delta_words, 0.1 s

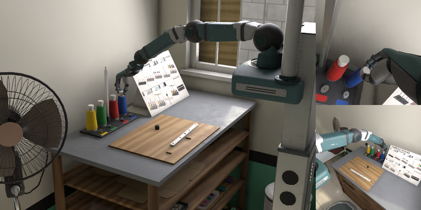R -185 705 2157, -7 100 -1, -72 -5 69, 17, tips 14 30 124, 23 64 125, 6 62 124. Base. Camera 846, 0 34 94, 100 0 0

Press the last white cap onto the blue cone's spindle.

R up 4 away 1 tipaway 0 close 15t506535484i497482493m500487494 B500500500
